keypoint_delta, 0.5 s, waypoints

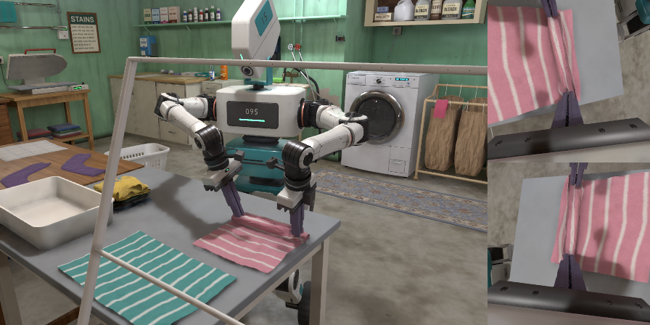R -24 510 1118, 31 94 12, -59 29 -76, 2. L 143 517 1004, 6 95 31, 58 -28 76, 3. Base. Camera 553, 0 30 95, 100 1 0

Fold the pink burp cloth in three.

R496515494505496507499500500 L495514494506497507501500500
